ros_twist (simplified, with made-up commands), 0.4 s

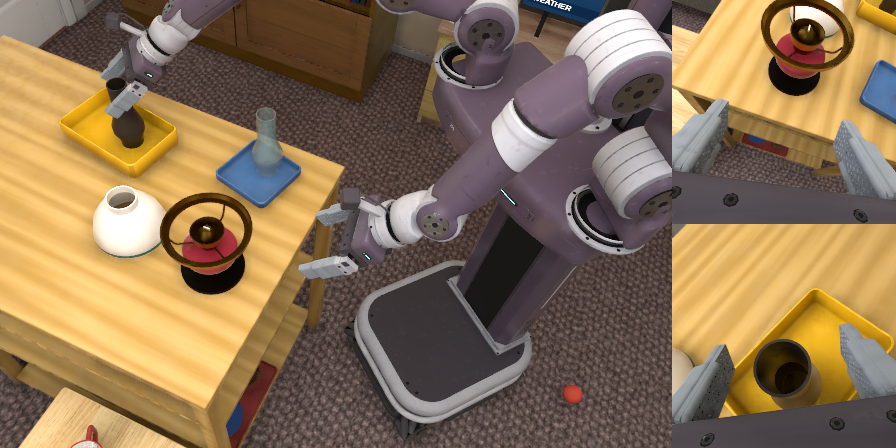R 663 -526 926, 72 -12 -68, -16 -99 0, 94. L 462 5 992, 56 -48 -68, -64 -76 0, 94. Base. Camera 718 433 1752, -32 -48 -81, -89 45 8

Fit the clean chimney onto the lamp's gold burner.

right_twist: {linear: {x: -0.070, y: 0.036, z: 0.136}, angular: {x: 0.02, y: 0.04, z: 0.02}}
right_gripper: {position: 0.094}
left_twist: {linear: {x: 0.000, y: 0.000, z: 0.000}, angular: {x: 0.00, y: 0.00, z: 0.00}}
left_gripper: {position: 0.094}
cmd_vel: {linear: {x: 0.000, y: 0.000}, angular: {z: 0.000}}
